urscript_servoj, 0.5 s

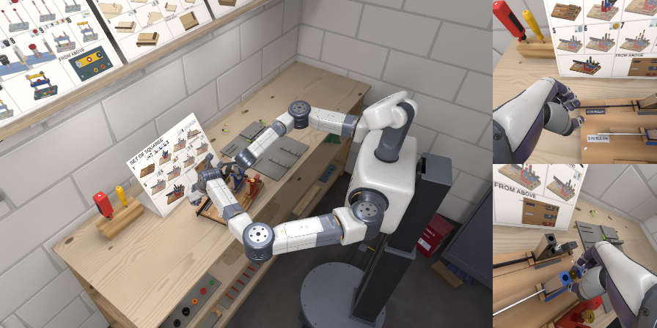R joints 88 9 -102 75 60 -98 122, 625 -54 91, 0 0 -100, 58 -82 0, 7, tips 13 31 123, 15 62 125, 7 44 68, -10 40 60, -22 40 55. L joints 86 36 -87 77 76 -62 67, 691 154 147, -13 -40 -91, -94 -25 24, 18, tips 15 -31 124, 21 -64 125, 4 -63 125, -12 -64 122, -27 -66 110. Torso joints 727. Base. Camera 172 970 1253, 26 -67 -70, -93 -36 -1
servoj([1.5406, 0.1533, -1.7760, 1.3139, 1.0457, -1.7088, 2.1350]) # right
rq_move(237) # right
set_thumb([0.013, 0.031, 0.123]) # right
set_index([0.015, 0.062, 0.125]) # right
set_middle([0.007, 0.044, 0.068]) # right
set_ring([-0.010, 0.040, 0.060]) # right
set_little([-0.022, 0.040, 0.055]) # right
servoj([1.5012, 0.6308, -1.5228, 1.3353, 1.3215, -1.0871, 1.1720]) # left
rq_move(207) # left
set_thumb([0.015, -0.031, 0.124]) # left
set_index([0.021, -0.064, 0.125]) # left
set_middle([0.004, -0.063, 0.125]) # left
set_ring([-0.012, -0.064, 0.122]) # left
set_little([-0.027, -0.066, 0.110]) # left
set_torso([0.727])
set_base([0.000, 0.000, 0.0000])

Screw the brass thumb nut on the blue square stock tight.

servoj([1.6078, 0.4498, -1.8639, 1.6347, 0.9290, -1.0553, 1.3397]) # right
rq_move(226) # right
set_thumb([0.014, 0.027, 0.123]) # right
set_index([0.016, 0.065, 0.125]) # right
set_middle([0.007, 0.044, 0.071]) # right
set_ring([-0.010, 0.040, 0.063]) # right
set_little([-0.021, 0.040, 0.055]) # right
servoj([1.5093, 0.6317, -1.5363, 1.3344, 1.3306, -1.0793, 1.1721]) # left
rq_move(206) # left
set_base([0.000, 0.000, 0.0001])
